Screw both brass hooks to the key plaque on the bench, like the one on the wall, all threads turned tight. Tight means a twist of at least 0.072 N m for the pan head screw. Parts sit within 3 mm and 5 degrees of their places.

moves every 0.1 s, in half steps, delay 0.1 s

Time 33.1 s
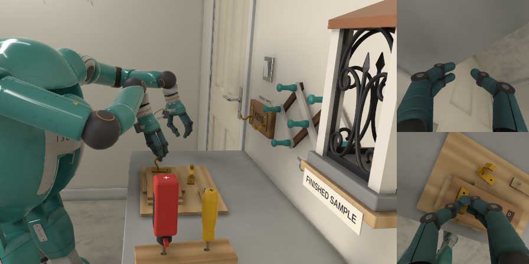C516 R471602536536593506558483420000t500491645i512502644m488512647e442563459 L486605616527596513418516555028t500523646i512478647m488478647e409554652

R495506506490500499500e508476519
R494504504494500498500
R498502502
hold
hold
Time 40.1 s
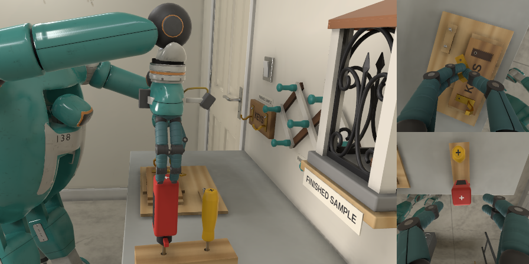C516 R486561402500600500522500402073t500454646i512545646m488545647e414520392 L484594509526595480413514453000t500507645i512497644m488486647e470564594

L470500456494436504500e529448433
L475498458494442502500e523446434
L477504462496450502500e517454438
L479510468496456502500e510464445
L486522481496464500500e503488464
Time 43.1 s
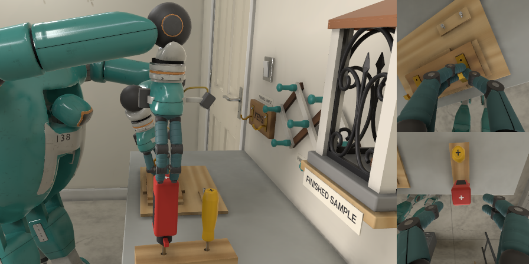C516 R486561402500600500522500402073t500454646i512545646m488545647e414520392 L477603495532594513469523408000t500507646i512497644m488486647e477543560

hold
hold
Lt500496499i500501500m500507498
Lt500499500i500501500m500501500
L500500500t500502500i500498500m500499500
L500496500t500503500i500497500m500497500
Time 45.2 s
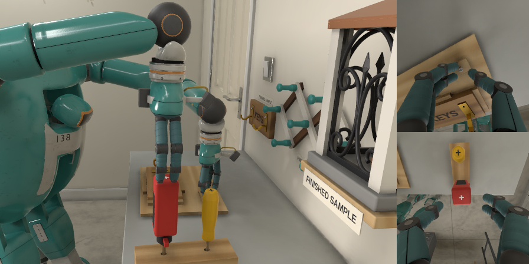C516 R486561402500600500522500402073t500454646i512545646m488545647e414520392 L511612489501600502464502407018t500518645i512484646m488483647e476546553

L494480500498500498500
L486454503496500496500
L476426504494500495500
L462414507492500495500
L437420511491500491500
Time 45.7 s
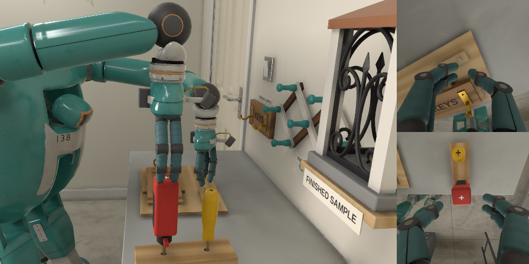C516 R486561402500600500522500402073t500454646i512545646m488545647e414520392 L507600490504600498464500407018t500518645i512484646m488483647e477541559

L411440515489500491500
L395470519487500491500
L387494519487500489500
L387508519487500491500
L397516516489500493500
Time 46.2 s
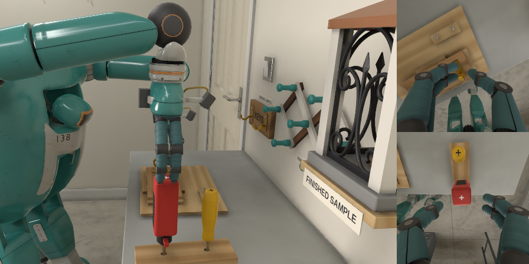C516 R486561402500600500522500402073t500454646i512545646m488545647e414520392 L481590493515598487463493407018t500518645i512484646m488483647e479536574

L416532509492500495500
L436546501492500495500
L461552495494500496500
L483552493496500496500
L495544492496500498500
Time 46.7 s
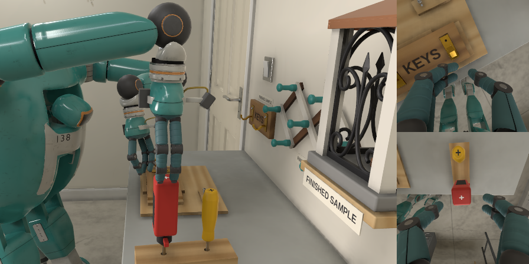C516 R486561402500600500522500402073t500454646i512545646m488545647e414520392 L464601494520596480463488408018t500518645i512484646m488483647e478543576

L502534494
L504518496
hold
hold
L500500500500500498500
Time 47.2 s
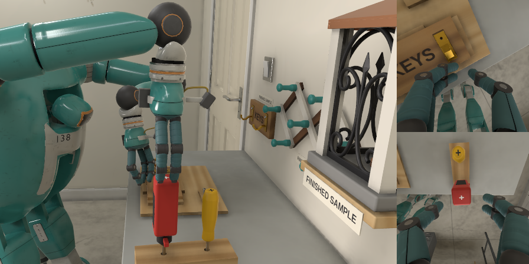C516 R486561402500600500522500402073t500454646i512545646m488545647e414520392 L464607493521595478463487408018t500518645i512484646m488483647e477548576

hold
hold
L506504498
L512506497
L512506499
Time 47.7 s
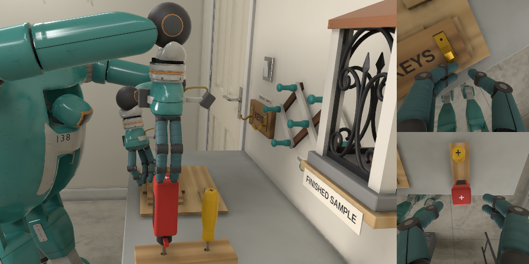C516 R486561402500600500522500402073t500454646i512545646m488545647e414520392 L465608493522595478463488408018t500518645i512484646m488483647e477548576

L510502501
L506500502
L504500500i500499501
L504500500
hold
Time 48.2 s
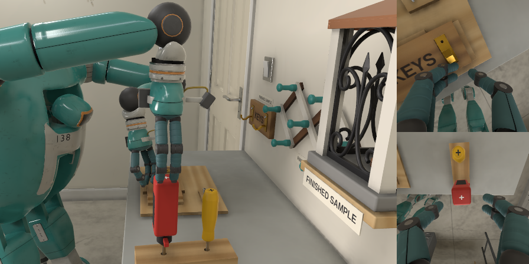C516 R486561402500600500522500402073t500454646i512545646m488545647e414520392 L467608493522595478463488408018t500518645i512484646m488483647e477549576

hold
Li500498500
L498500500
L494500498
L490500497i500498501
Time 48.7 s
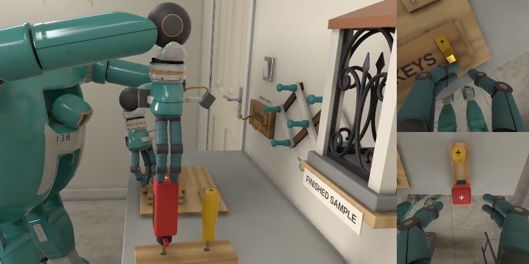C516 R486561402500600500522500402073t500454646i512545646m488545647e414520392 L466608493522595478463488408019t500518645i512483646m488483647e477549576

L488500499
L490500499i500501500
hold
hold
hold
L495476506
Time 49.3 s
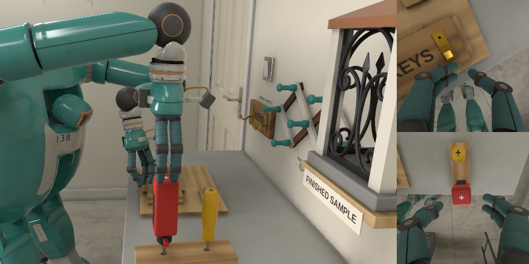C516 R486561402500600500522500402073t500454646i512545646m488545647e414520392 L464608492522595478463488408019t500518645i512483647m488483647e477549575

L495450510
L519432507502500502500
L552430500506500505500
L589452489511502509500
L615484481515502513500
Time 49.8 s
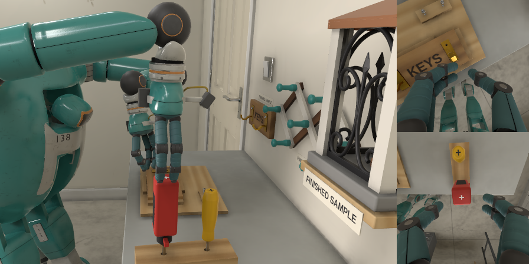C516 R486561402500600500522500402073t500454646i512545646m488545647e414520392 L469595494520596480463489408019t500518645i512483647m488483647e478540577

L625508482517500515500
L623524486517500513500
L612536491515500511500
L596544492513500511500
L572554494511500509500
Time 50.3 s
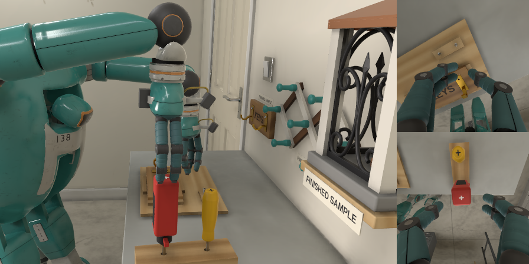C516 R486561402500600499522500402073t500454646i512545646m488545647e414520392 L500597490507600494464497407019t500518645i512483647m488483647e478539566

L548560496508500505500
L526556498506500502500
L512546501506500502500
L504526500
L500510500
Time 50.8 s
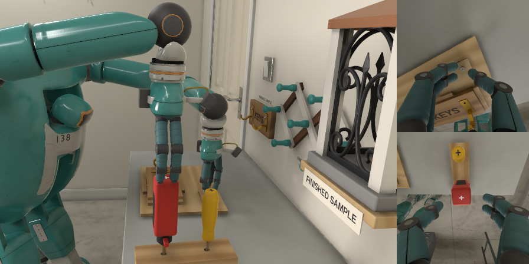C516 R486561402500600499522500402073t500454646i512545646m488545647e414520392 L512610490500600502464502407019t500518645i512483647m488483647e476545554

hold
hold
hold
L500510500t500496500i500505500m500505500
L502518500
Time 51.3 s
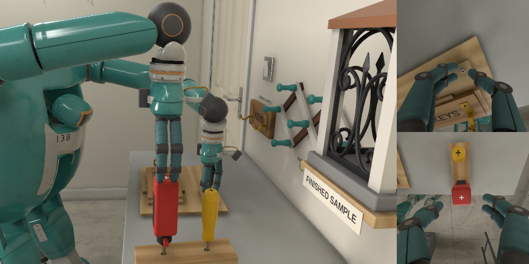C516 R486561402500600500522500402073t500454646i512545646m488545647e414520392 L512612490501600503464503407019t500518645i512483647m488483647e476545553

L500520500t500496500i500505500m500505500
L500514500t500496500i500506500m500506500
Lt500496500i500505500m500505500
L500502500t500496501i500506500m500506500
Lt500496501i500506500m500506500
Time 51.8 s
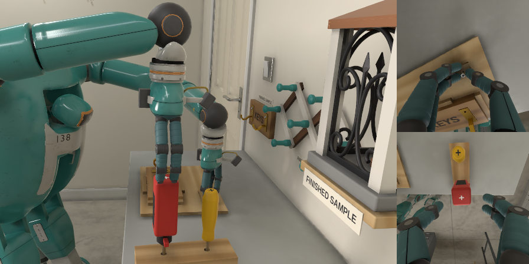C516 R486561402500600500522500402073t500454646i512545646m488545647e414520392 L513616490501600503464503407005t500512645i512490647m488490647e475547553

Lt500499499i500501499m500502499
hold
hold
hold
hold
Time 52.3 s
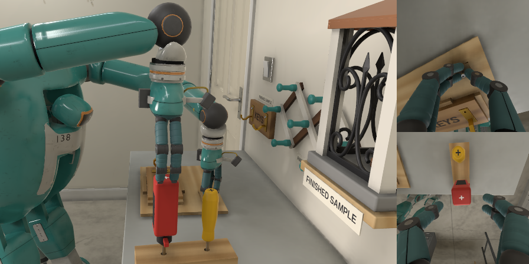C516 R486561402500600500522500402073t500454646i512545646m488545647e414520392 L512616490501600503464503407002t500512645i512494646m488491647e475548553

L498478500
L490458503
L461452513
L432462522
L420476525
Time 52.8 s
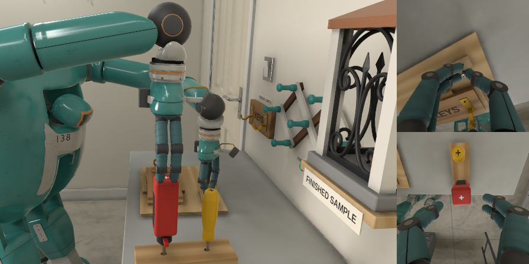C516 R486561402500600500522500402073t500454646i512545646m488545647e414520392 L509609491501600502464503407003t500512645i512493646m488491647e477544557

L420490525500498500500
L430502522
L445508516
L465518509
L482524505
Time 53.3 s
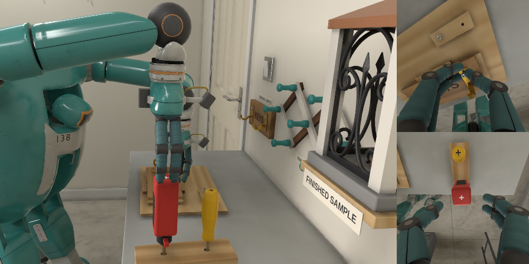C516 R486561402500600500522500402073t500454646i512545646m488545647e414520392 L489606497502600502465503407003t500512645i512493646m488491647e478543569

L494518502
L498506500
hold
hold
hold
L500502498
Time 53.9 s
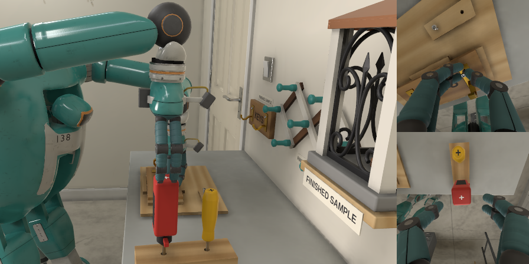C516 R486561402500600500522500402073t500454646i512545646m488545647e414520392 L486610497501600503465503407003t500512645i512493646m488491647e478545570

L498502496
hold
hold
L500502500
L500504500
L500504500
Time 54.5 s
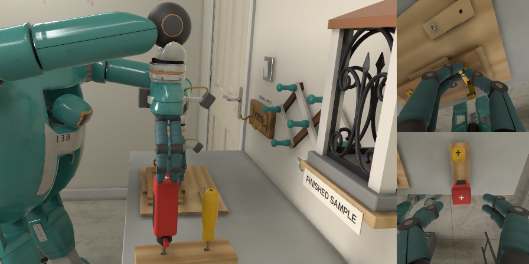C516 R486561402500600500522500402073t500454646i512545646m488545647e414520392 L486610497501600503465503407003t500512645i512493646m488491647e478545569

L500504500
hold
hold
hold
L498502500
L498504502
